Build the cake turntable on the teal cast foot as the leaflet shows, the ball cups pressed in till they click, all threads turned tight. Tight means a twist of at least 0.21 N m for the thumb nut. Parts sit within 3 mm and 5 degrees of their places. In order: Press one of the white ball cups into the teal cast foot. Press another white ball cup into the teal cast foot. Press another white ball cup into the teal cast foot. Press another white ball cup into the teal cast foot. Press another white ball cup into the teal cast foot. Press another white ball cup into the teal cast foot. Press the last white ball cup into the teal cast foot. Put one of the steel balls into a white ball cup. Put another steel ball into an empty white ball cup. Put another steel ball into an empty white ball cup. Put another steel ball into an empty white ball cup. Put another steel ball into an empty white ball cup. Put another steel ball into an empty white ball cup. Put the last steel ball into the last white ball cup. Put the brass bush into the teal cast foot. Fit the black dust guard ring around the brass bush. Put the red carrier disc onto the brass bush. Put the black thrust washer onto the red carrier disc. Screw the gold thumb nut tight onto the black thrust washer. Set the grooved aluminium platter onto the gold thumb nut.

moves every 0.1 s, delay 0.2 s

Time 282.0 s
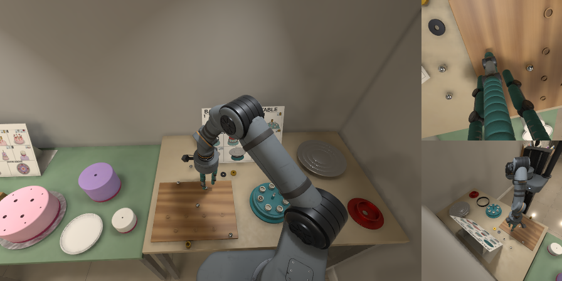C547 R498704372500600500553499415040e521583345

R499509500500500500493
R498518500
R498522501
R500520500
R500516500
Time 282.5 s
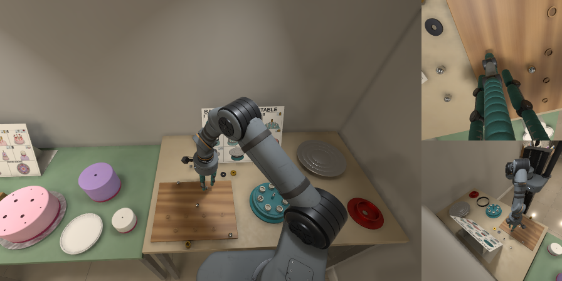C547 R497709372500600500553499415033e519588347

R500511500
R500506500
hold
hold
hold
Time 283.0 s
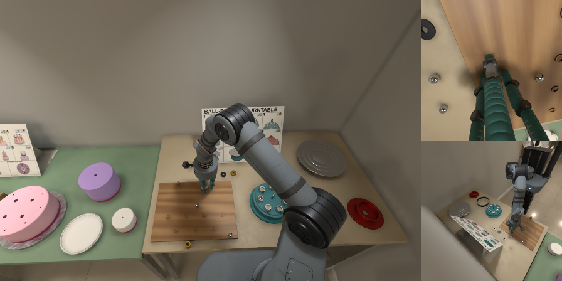C547 R497716372500600500553500415033e518592348

R500500500500500500479
hold
hold
hold
hold
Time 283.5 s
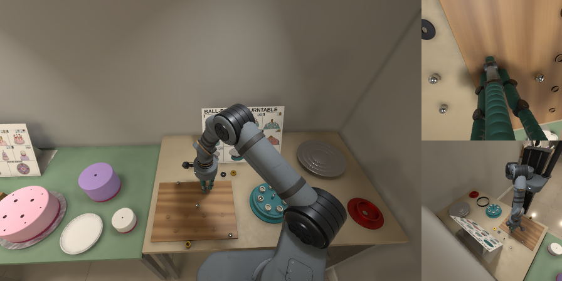C547 R497715372500600500553500415021e518592348

hold
R500499500500500500493
R500499500500500500504
hold
hold
hold
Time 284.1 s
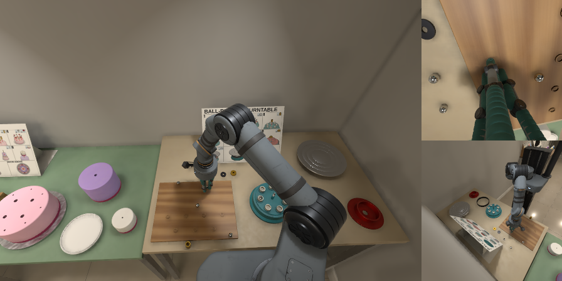C547 R497715372500600500553500415017e518591348

hold
R502487500
R506474500
R520472498
R535477495
R545483495
R549488495
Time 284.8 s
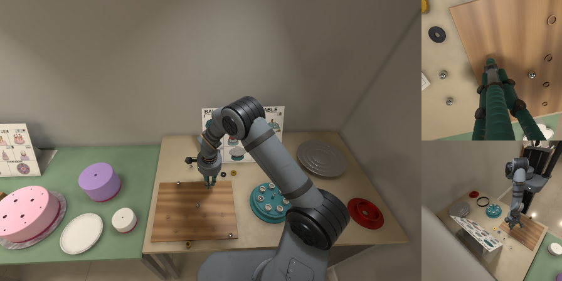C547 R506705371500600500553500415017e526582345

R549491494
R549492494
R550492494
R550491494
R549491495e537492490
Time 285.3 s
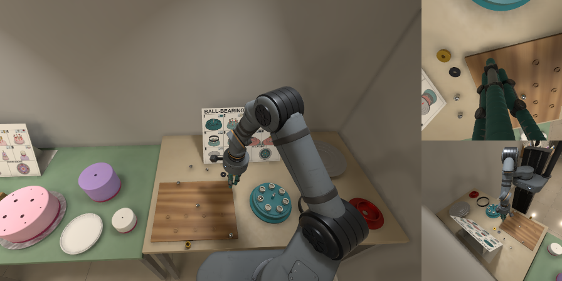C547 R532699369500600500553500415017e546574343

R549492495
R546495495
R540500496
R528507497
R517511498
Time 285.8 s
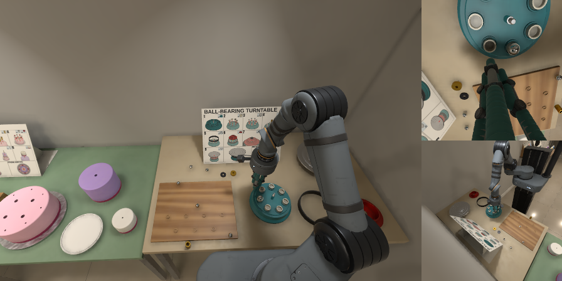C547 R555696366500600500553500415017e561571339

R507509499
R502503500501500500500
hold
hold
R500504500
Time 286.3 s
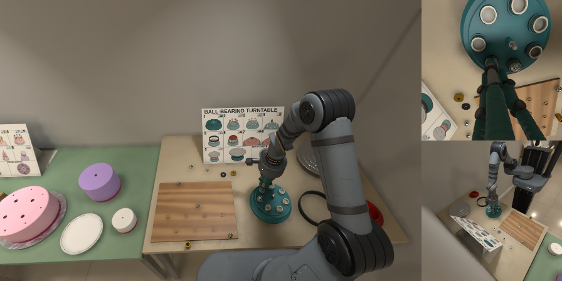C547 R562700365500600500553500415017e567573340

R500509500
R500509500
R500506501
hold
R500501500500500500513
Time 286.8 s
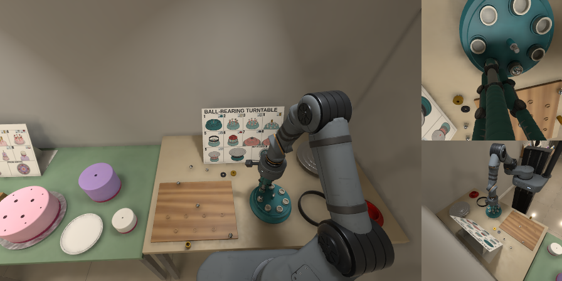C547 R562703365500600500553500415017e567575341

hold
hold
hold
hold
hold
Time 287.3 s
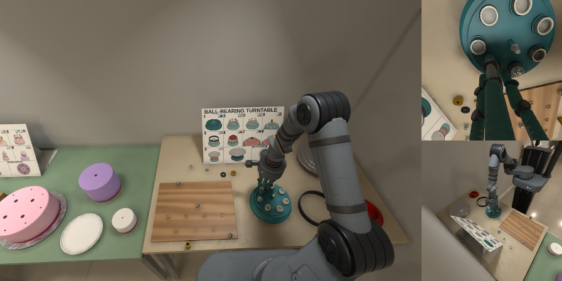C547 R562703366500600500553500415031e567576342

R498487500
R493476499500500500509
R478479495
R463490491
R454498491
R452503491
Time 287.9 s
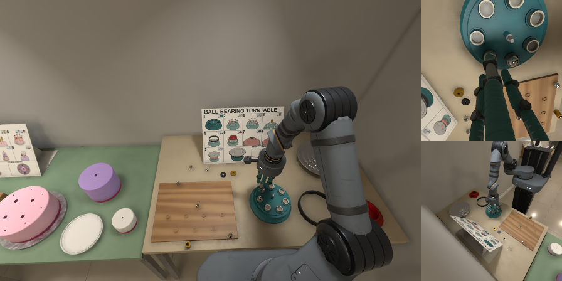C547 R555696365500600501553501415039e561569338

R452505490
R452505490
R452505490
R452505491e467507495
R452504491e468507494
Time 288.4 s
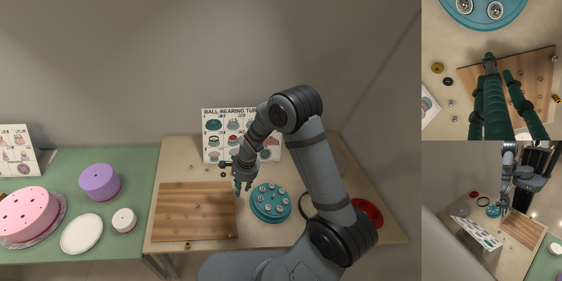C547 R530697359500600500553500415040e541571337

R452504490e468508494
R452504490
R454505490
R457506491
R462507492
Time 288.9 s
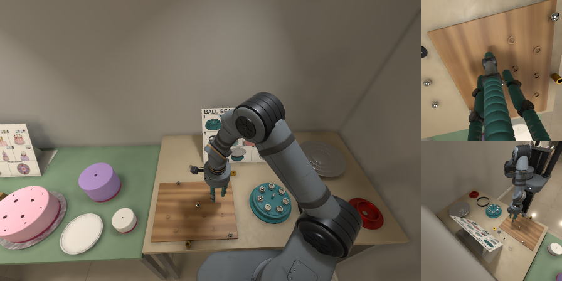C547 R504700353501600500553500415040e523575333

R472509495
R482510497
R491506499
hold
R500500500
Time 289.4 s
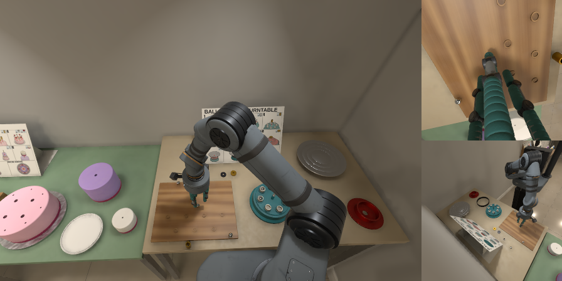C547 R489704350501600500553500415040e513579333

hold
R500501500500500500493
R500509500
R500518500
R500521500
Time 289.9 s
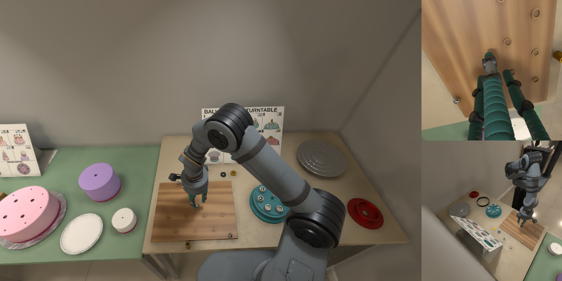C547 R488704350500600500553500415040e513580332

R500520501
R500516500
R500511500
R500505500
hold
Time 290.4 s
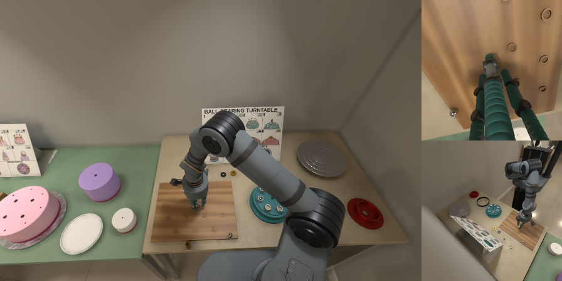C547 R488715350500600500553500415033e509588335

hold
R501500499500500500479
hold
R500500500
hold
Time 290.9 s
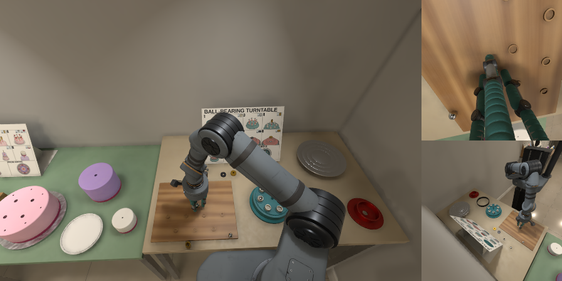C547 R488716350500600500553500415029e509588335

hold
hold
hold
R500500500500500500493
R500500500500500500504
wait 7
R502487500
R506474499
R520472498
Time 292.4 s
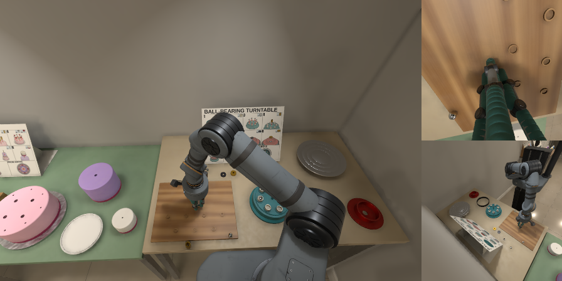C547 R488715350500600500553500415017e510587335

R536478496
R546484496
R549490496
R550493495
R550493495
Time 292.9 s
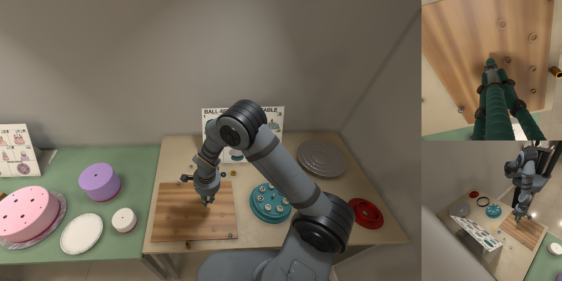C547 R504703349499600501553501415017e525575332

R550492496
R551492496
R551493495e539492495
R550493495
R550493495
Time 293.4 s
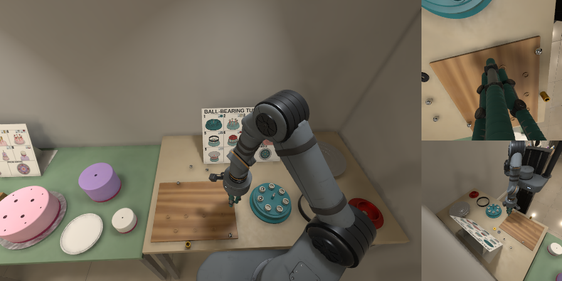C547 R532699346499600500553501415017e545569331

R549494496
R546496496
R541500496
R529507498
R517512499
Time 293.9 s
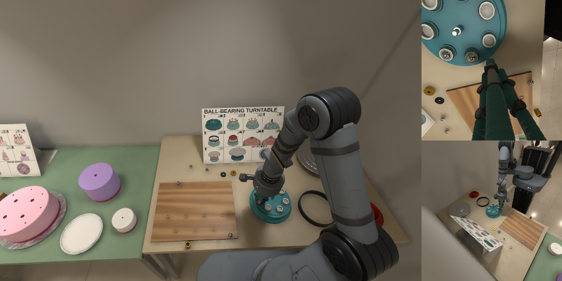C547 R556696344499600500553501415017e562565328

R507509500
hold
hold
hold
R500506500
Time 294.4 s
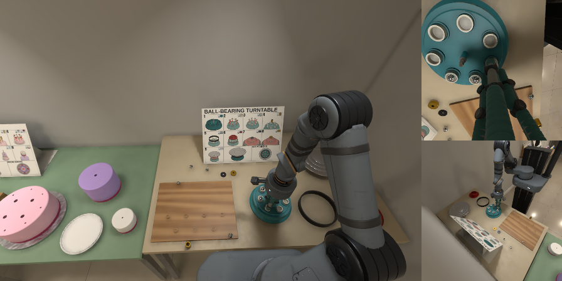C547 R565700344500600500553500415017e568568330

R500512500
R500509500
R500503500500500500513
hold
hold
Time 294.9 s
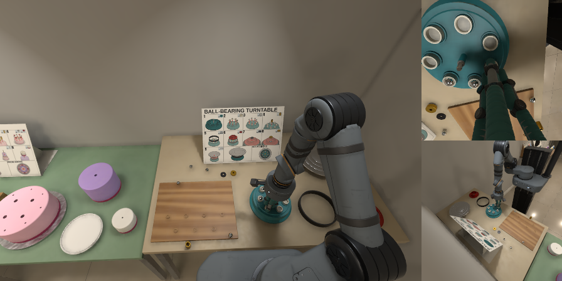C547 R565703344500600500553500415017e567571332

hold
hold
hold
R497486498e502490483
R492475495500500500509e500481473
